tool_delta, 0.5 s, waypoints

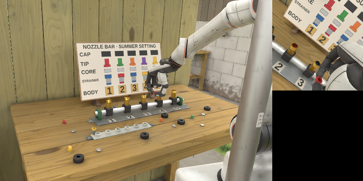R 111 352 1105, -5 100 5, -58 -7 81, 4, tips 25 49 154, 26 83 156, 9 64 89, -14 61 80, -31 59 73. Base. Camera 467, 1 29 96, 100 -5 0

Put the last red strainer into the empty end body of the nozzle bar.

R321554465499498506496t501505498i501495498m500500500r500500500l501500500 B500500500
